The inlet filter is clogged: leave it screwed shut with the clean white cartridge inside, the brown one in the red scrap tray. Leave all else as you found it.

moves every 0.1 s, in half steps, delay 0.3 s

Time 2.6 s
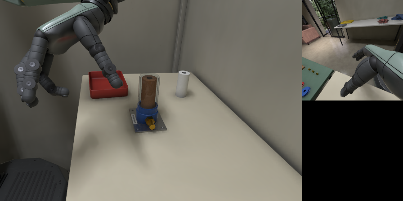C529 R467537324531572438407508463115t519487648i530625649m507626650r484564625e393498392

R500500502i500499500
R504494516502492502500t500504501i500494501m500496500
R508488534504484502500t500507501i500491501m500493500
R513478562508470504500t500510501i500489500m500490500
R519468584510458508500t500510500i500489500m500489500
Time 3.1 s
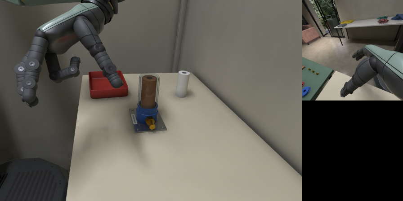C529 R467537325531572438408508462115t519487647i530624649m508626650r487548580e393498392

R525466598510452510500t500510500i500496500m500489500
R527470604510452510500t500504500i500497500m500495500
R529476604510452512500i501500500m501500500
R531482602508452512500t500509501i500494500m500497500r500500498
R529496598508456510500t500502500i500499500m500498500r500500499
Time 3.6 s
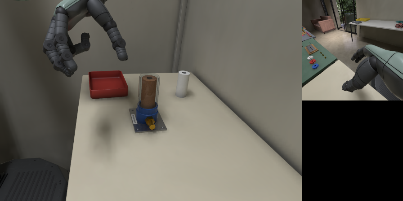C529 R473530347544579458425506434089t520502649i530610650m508610650r487548580e384500396

R527508588506462510500t500505500i500498500m500497500
R519512562504472506500t500498499i500501500
R514512538502484504500
R506508518502492502500
hold
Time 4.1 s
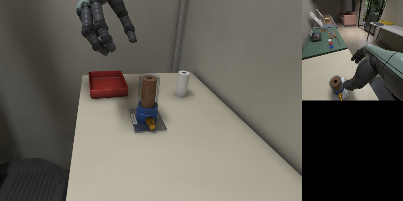C529 R480528373548586481456505410082t520506649i531607650m508608650r487548579e381500400

hold
R500500500
R502502500502500500500t500503500i500499500m500498500
R514504494508502508500t500502500i500501500m500499500
R530506486514504516500t500512500i500496500m500495499r500500499
